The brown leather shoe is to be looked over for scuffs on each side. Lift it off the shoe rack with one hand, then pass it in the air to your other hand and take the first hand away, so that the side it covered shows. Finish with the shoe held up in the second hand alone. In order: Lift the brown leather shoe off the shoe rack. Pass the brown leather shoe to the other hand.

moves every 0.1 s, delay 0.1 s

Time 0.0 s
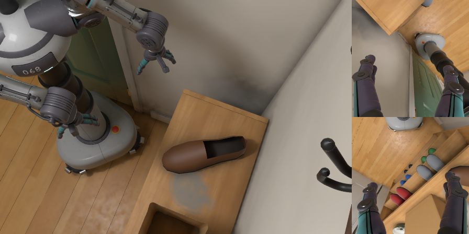C572 R440722316500600500592500540083t500450596i508549597m492549597e387668332 L489718360500600500408500460083t500550596i508451597m492451597e441653378

hold
R498499499501502500500 L503503496499498499500
R496497496503506501500 L507509490497494499500
R494496493505510502500 L511514483495490498500
R493494492506512502500 L514518477493487496500
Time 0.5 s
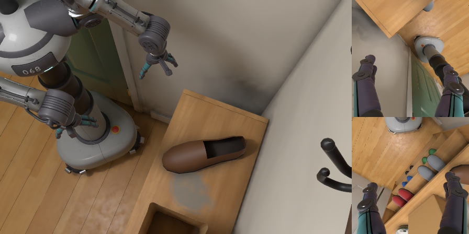C572 R439721315499600503594500535083t500450596i508549597m492549597e387668331 L491721357501600497411500455083t500550596i508451597m492451597e443654377

R492494492506513502500 L515519475492484495500
R491494492506513501500 L514518475492483495500
R492495492506512501500 L513517476493484494500
R492495492506512501500 L511516477494484494500
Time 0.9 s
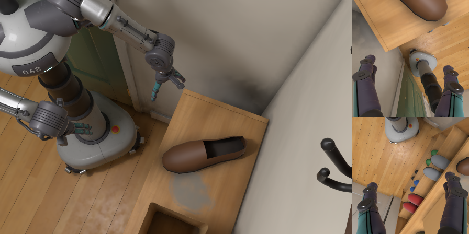C572 R436719312498599511598500518083t500450596i508549597m492549597e385669329 L497728348509599489422500438083t500550596i508451597m492451597e448658370

R493495493506511501500 L510515478494483494500
R493495494505510500500 L509515479494483494500
R493495494505510500500 L509515480495484493500
R493496494505510500500 L509514480496484493500
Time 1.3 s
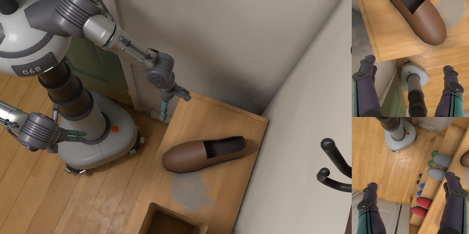C572 R432717309500598521600500500083t500450596i508549597m492549597e383670326 L502736337523596484442500419083t500550596i508451597m492451597e450663362

R494496493505510499500 L508513480496483493500
R494496493505510499500 L508513481496483493500e494519482
R494496494505509500500 L507513482497483492500e495520483
R494496495504509500500 L507512482497483492500e493523482
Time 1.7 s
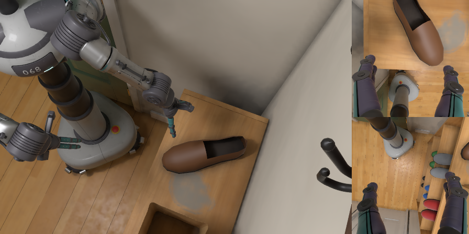C572 R430715306504596528599500485083t500450596i508549597m492549597e381671324 L506742328537592486464500407083t500550596i508451597m492451597e448671354

R494496495504509499500 L507512482497483493500e492527481
R494495495504509498500 L507512482498483493500e492530482
R494496494504509499500 L506513482499483492500e495530485
R494496495504509499500 L505513483499483492500e499528488
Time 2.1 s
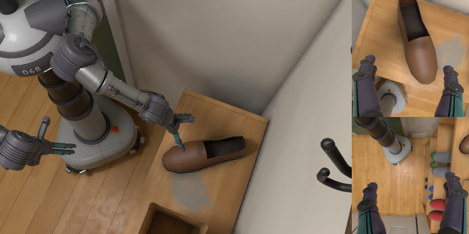C572 R427713304510594533596500472083t500450596i508549597m492549597e378671322 L510747321549587495489500401083t500550596i508451597m492451597e445682346

R494496495504508498500 L506512484500483493500e503528490
R494496495504508498500 L506512484500483493500e506530491
R495497496504508499500 L506510487500485494500
R496498497503506499500 L504507491500489495500
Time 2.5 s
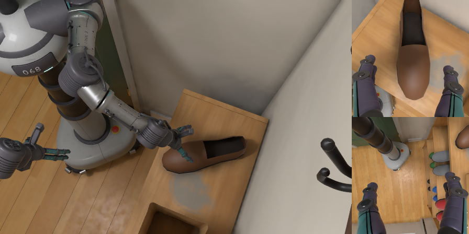C572 R425712301516592537592500460083t500450596i508549597m492549597e375671320 L512752314558581508513500401083t500550596i508451597m492451597e446695341

R498498498 L502504495500493497500
L501502498
R500500501500500500500
R500500501
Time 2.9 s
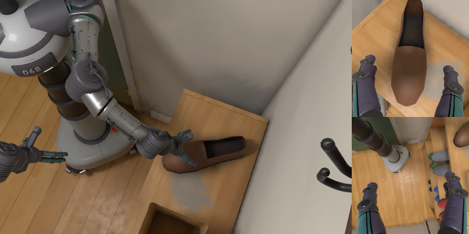C572 R424711300518591538590500457083t500450596i508549597m492549597e374671320 L513754312560579513522500402083t500550596i508451597m492451597e448702340

hold
L506509502
L517525504
L524534505500501500500
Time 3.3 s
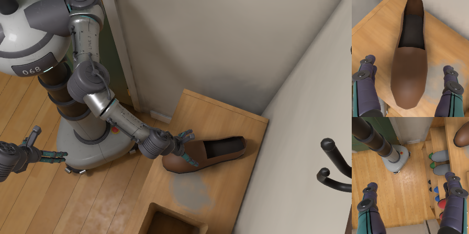C572 R424711301518591538590500457083t500450596i508549597m492549597e374671320 L515757312560579513522500402083t500550596i508451597m492451597e449702340

L524533505
L519527505
L515521503
L511515502
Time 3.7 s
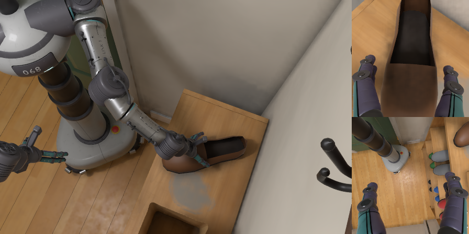C572 R424712301518591538590500457083t500450596i508549597m492549597e374671320 L525770315560579513521500402083t500550596i508451597m492451597e459713342

L507510502
L504506502
hold
hold
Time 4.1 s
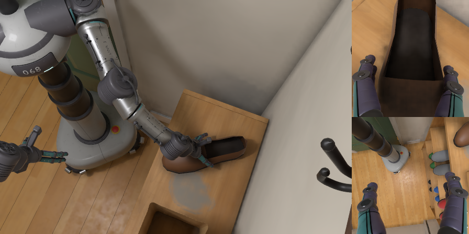C572 R424711301518591538590500457083t500450596i508549597m492549597e374671320 L527774315560579513521500402083t500550596i508451597m492451597e464718344

hold
Rt500504500i500496500m500496500 Lt500496500i500504500m500504500
Rt500505500i500495500m500495500 Lt500495500i500505500m500505500
Lt500495500i500505500m500505500
Rt500503501i500498501m500498501 Lt500496500i500504500m500504500
Rt500516502i500488502m500488502 Lt500496500i500504500m500504500
Rt500501500i500499500m500499500 Lt500501500i500504500m500504500
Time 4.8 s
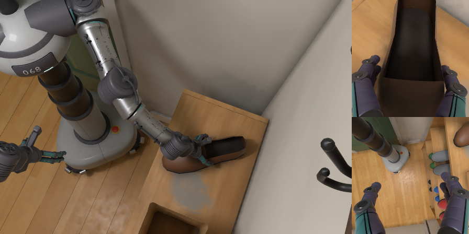C572 R424712301518591538590500457078t500455596i508544597m492544597e374671320 L527774315560579513521500402077t500545596i508457597m492457597e464718344

Rt500509501i500492501m500492501 Li500504500m500504500
Rt500494498i500504498m500504498 Li500504500m500499500
Rt500495498 Li500504500m500499500
Lt500498500i500499500m500501500
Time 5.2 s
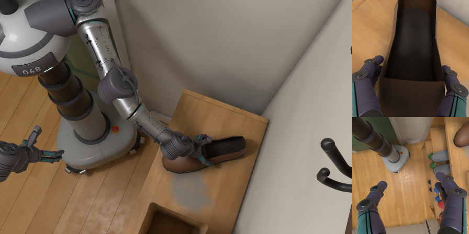C572 R424711301518591538590500457064t500463598i508538598m492538598e374671320 L527774315560579513521500402075t500546596i508461597m492459597e464718344

Lt500483502i500511501m500513501
Rt500499500 Lt500469500i500522500m500523500
Ri500501500m500501500 Lt500461496i500530497m500531498
hold
R499499499501502500500 L498495500t500461494i500529496m500532497
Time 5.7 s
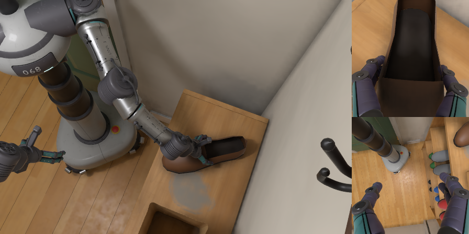C572 R424712301518591538590500457074t500457596i508542597m492542597e374671320 L527774315560579513521500402069t500542596i508464597m492461597e464718344

R497499498501504499500 L496486501499502501500
R496499497502506498500 L490475501499507503500t500462494m500532496
R495498496503507498500 L482466502499513504500
R495499496504508498500 L479464502500517504500
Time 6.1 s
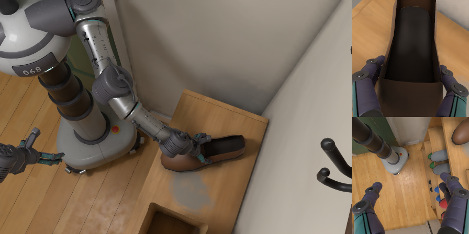C572 R424711300521590539588500452075t500457596i508543597m492543597e372671319 L526769315559580510516500401068t500542596i508464597m492460597e460711342

R496500497503507498500 L479469501500519504500
R497500498502506499500 L479476500500519504500
R498499499502505499500 L479479500500519503500
R498500499502504498500 L480480500501519503500
